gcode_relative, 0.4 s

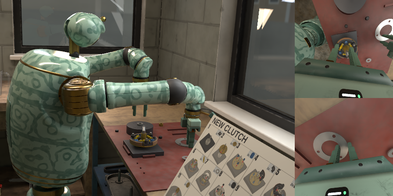R 585 -54 18, 0 0 -100, -17 -99 0, 25. L 369 -6 150, 3 3 -100, 92 -40 1, 32. Base. Camera -57 -1375 571, 31 92 -24, 95 -30 5

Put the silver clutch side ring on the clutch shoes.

T1 G91 G1 X0.8 Y-0.1 Z10.0 A0.0 B0.0 C0.0 S12.0
T2 G91 G1 X19.2 Y44.5 Z-17.8 A-1.0 B0.0 C30.3 S32.0
